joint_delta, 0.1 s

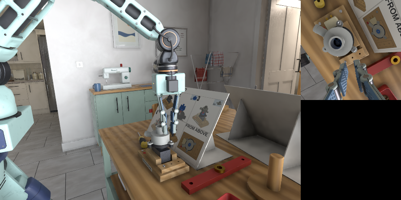R joints 22 41 4 87 -3 52 84, 555 -186 168, 0 0 -100, 98 -20 0, 17. Torso joints 368. Base. Camera 287 -657 374, 39 90 -20, 91 -40 -4

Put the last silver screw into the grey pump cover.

R466484433529555485705500 B500500500
